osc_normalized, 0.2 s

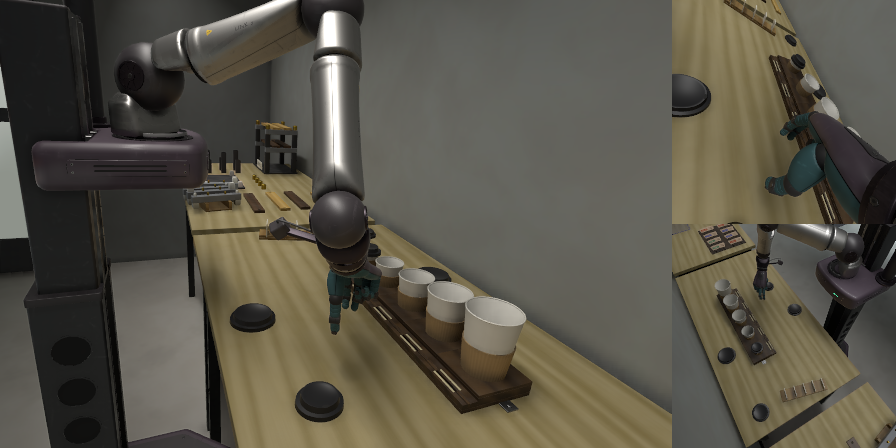R 351 -284 82, 1 0 -100, 67 74 0, 69, tips 15 5 124, 24 88 125, 7 89 125, -10 40 66, -22 39 59. Base. Camera 68 -852 448, 39 87 -30, 92 -39 7

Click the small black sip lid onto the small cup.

[-0.174, -0.234, -0.056, 0.000, 0.000, 0.000, -0.44, 0.000, 0.000, 0.000, 0.000, 0.000, 0.000, 0.000, 0.000, 0.000, 0.000, 0.000, 0.000, 0.000, 0.000, 0.000, 0.000, 0.000, 0.000]
